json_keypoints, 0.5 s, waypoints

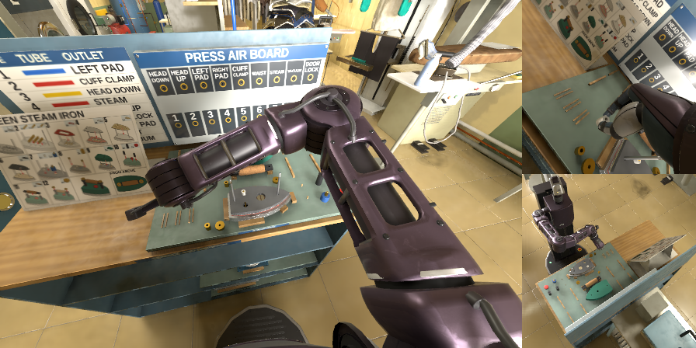R 408 156 134, 1 1 -100, 93 36 1, 2, tips 13 29 104, 13 49 106, 6 38 53, -8 34 48, -18 34 43. Base. Head -6 47. Camera 131 -9 519, 68 -7 -73, -10 -99 0
{"arm": {"points": [407.3, 155.1, 254.0, 398.1, 151.7, 133.9, 418.8, 159.6, 134.1], "thumb": [12.7, 28.5, 104.2], "index": [13.2, 48.7, 105.6], "middle": [5.7, 37.8, 52.8], "ring": [-8.2, 34.4, 47.8], "little": [-18.0, 34.0, 43.2]}, "base": [0.0, 0.0, 0.000], "head": [-0.105, 0.821]}

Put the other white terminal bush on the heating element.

{"arm": {"points": [426.5, 28.2, 305.2, 417.2, 27.7, 185.1, 437.1, 29.3, 185.2], "thumb": [14.6, 42.6, 99.2], "index": [15.8, 34.4, 100.4], "middle": [5.7, 37.8, 52.7], "ring": [-8.3, 34.5, 47.5], "little": [-17.7, 34.0, 43.2]}, "base": [0.1, -0.2, 0.000]}
